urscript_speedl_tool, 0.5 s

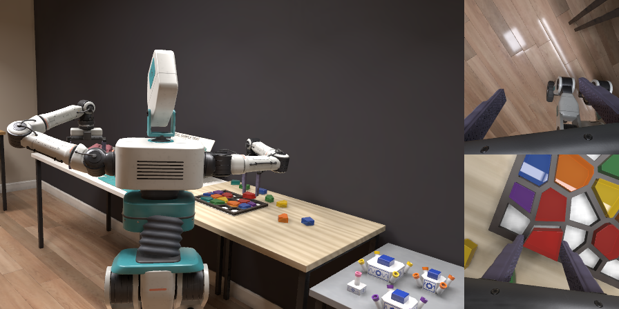R 129 598 2077, 0 100 -1, -89 1 46, 62. L -623 430 1789, 0 100 0, 92 0 40, 128. Base. Camera 656, 1 19 98, 100 -5 0

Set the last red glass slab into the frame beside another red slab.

speedl(in_tool([-0.001, 0.000, 0.015, -0.01, -0.01, 0.00]), a=5) # right
rq_move(147) # right
speedl(in_tool([0.000, 0.000, 0.000, 0.00, 0.00, 0.00]), a=5) # left
rq_move(0) # left
set_base([0.000, 0.000, 0.000])
